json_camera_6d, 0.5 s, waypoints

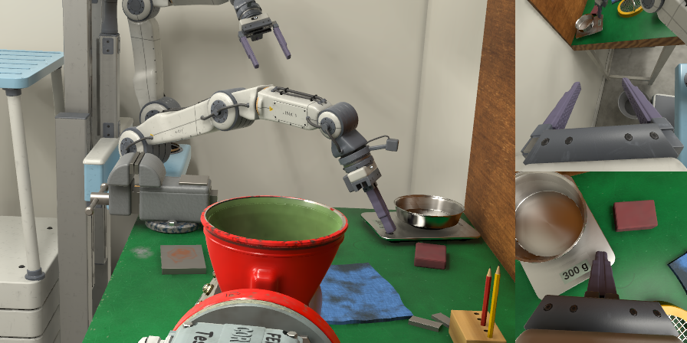R 273 114 1746, 44 90 4, -39 23 -89, 0. L 37 -301 2250, 36 82 -44, -93 30 -21, 80. Camera 596, 4 -96 -27
{"right": {"position": [0.273, 0.114, 1.746], "rotation": [0.808, -0.380, -0.449, -0.388, 0.229, -0.893], "gripper": 0.000}, "left": {"position": [0.037, -0.301, 2.250], "rotation": [0.038, -0.486, -0.873, -0.931, 0.301, -0.208], "gripper": 0.080}}

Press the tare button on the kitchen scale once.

{"right": {"position": [0.269, 0.089, 1.743], "rotation": [0.803, -0.373, -0.464, -0.402, 0.235, -0.885], "gripper": 0.000}, "left": {"position": [0.037, -0.301, 2.250], "rotation": [0.038, -0.485, -0.873, -0.931, 0.301, -0.208], "gripper": 0.080}}
